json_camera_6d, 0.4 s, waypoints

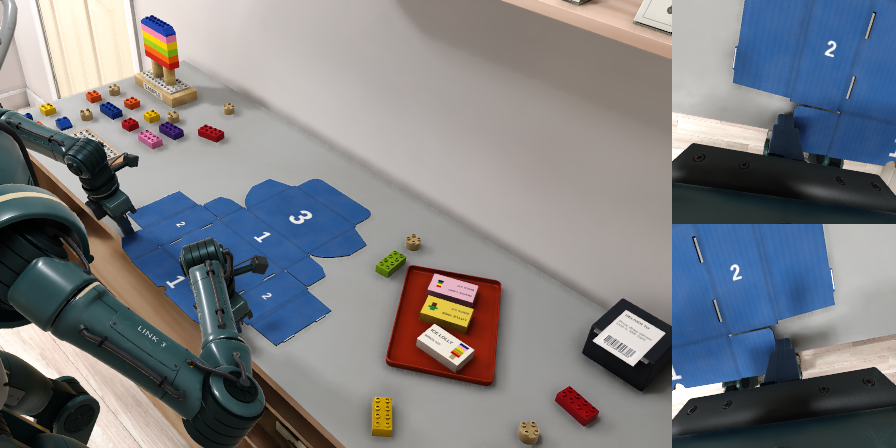R -187 191 1279, 12 64 76, 67 51 -54, 0. L -445 15 1495, 18 68 71, 68 44 -59, 0. Base. Camera 954, 3 -79 -61
{"right": {"position": [-0.187, 0.191, 1.279], "rotation": [0.728, -0.577, 0.370, 0.674, 0.506, -0.538], "gripper": 0.000}, "left": {"position": [-0.445, 0.015, 1.495], "rotation": [0.709, -0.588, 0.388, 0.683, 0.436, -0.586], "gripper": 0.000}, "base": [0.000, 0.000, 0.000]}

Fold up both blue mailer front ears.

{"right": {"position": [-0.190, 0.188, 1.276], "rotation": [0.728, -0.577, 0.371, 0.677, 0.518, -0.524], "gripper": 0.000}, "left": {"position": [-0.444, 0.014, 1.490], "rotation": [0.706, -0.589, 0.393, 0.682, 0.419, -0.599], "gripper": 0.000}, "base": [0.000, 0.000, 0.000]}
